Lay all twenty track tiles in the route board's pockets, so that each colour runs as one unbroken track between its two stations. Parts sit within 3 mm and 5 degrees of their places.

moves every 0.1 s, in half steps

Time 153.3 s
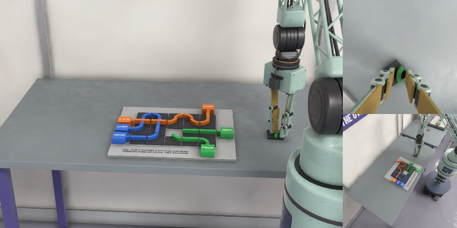C527 R594722659500600500564500423031e595519645

R500504500
hold
hold
R500500500500500500469
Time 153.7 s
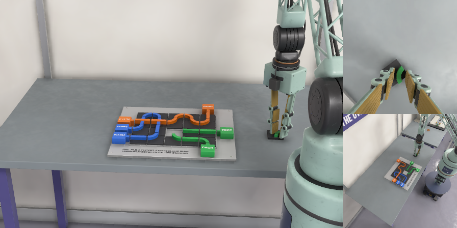C527 R594722659500600500564500423031e595520646

hold
hold
hold
hold
hold
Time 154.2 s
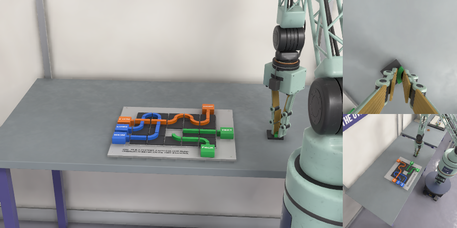C527 R594722659500600500564500423016e595520646

R500464500
R494432499
R461432498
R423462501
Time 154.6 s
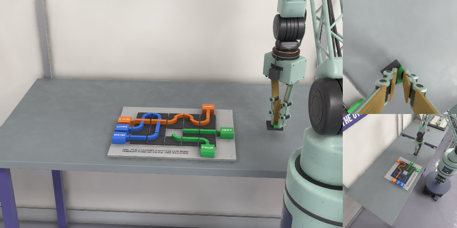C527 R591711659500600501563501423016e593511635

R396484500
R390494499
R387500500501498503500
R386500497500498504500
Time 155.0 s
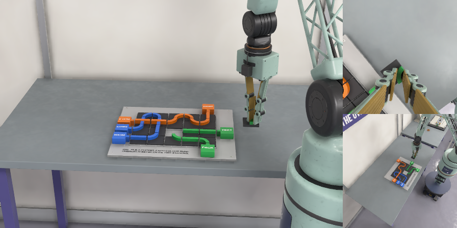C527 R571709659502600500564499423016e574510631

R386500495
R386502497499498506500
R386502497
R386502497
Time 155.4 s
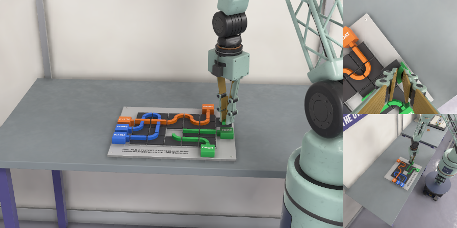C527 R544709659502600500565499424016e557512627

R386502497
R386500497500498504500
R386500497
R388502498
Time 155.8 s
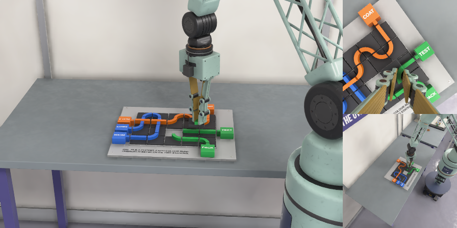C527 R520709659503600500565499424016e542515622

R402512499
R421518500
R453514500
hold
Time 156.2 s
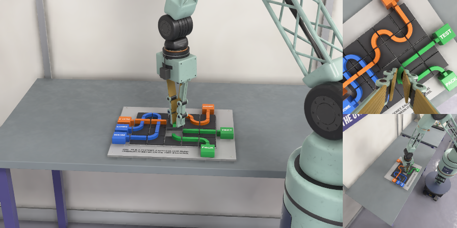C527 R503711659502600500565498424016e532519621

hold
hold
R500522500
R501540498
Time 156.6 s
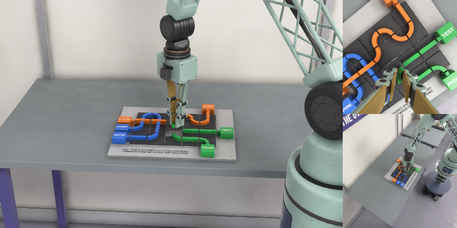C527 R503713659500600500565500424016e532520622

R500540500
R501524498
R500512500
R500506500500500500515
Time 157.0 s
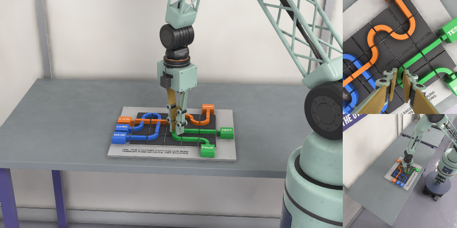C527 R503719659500600500565500424016e529524625

R500500500500500500508
R500500500
hold
hold
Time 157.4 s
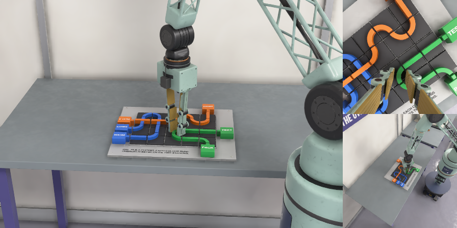C527 R503719658500600500565500424032e529524625

hold
hold
hold
hold
hold
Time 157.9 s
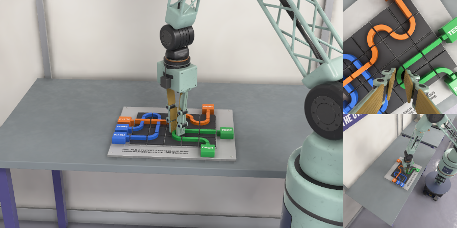C527 R503719658500600500565500424025e529524625

R500476500
R500446500
R503418499
R500410500500500500540
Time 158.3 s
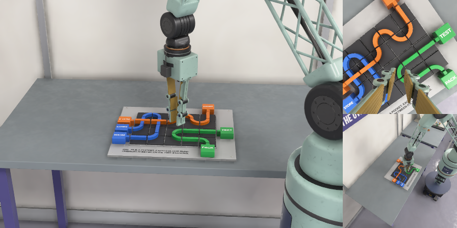C527 R504707659500600501565501424025e534517619

R500410500498500499540
R500418500498500499540
R499440502498500499540
R499460502498500499540
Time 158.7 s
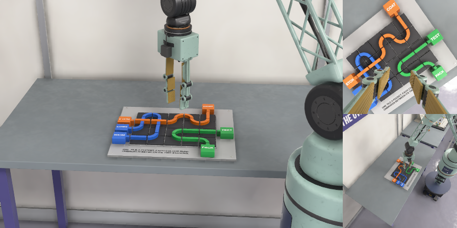C527 R504691658500600501565501424063e542507609

R499482502498500499534
hold
hold
hold
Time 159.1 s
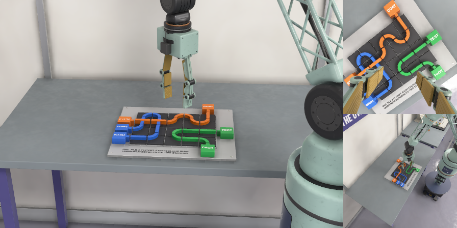C527 R504689659500600500565500424090e543506608

hold
hold
hold
hold
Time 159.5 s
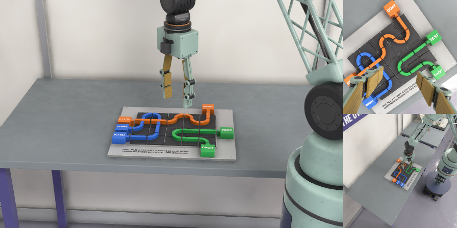C527 R504689659500600500565500424090e543506608

hold
hold
hold
hold
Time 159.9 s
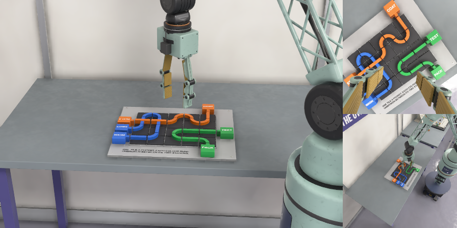C527 R504689659500600500565500424090e543506608

done
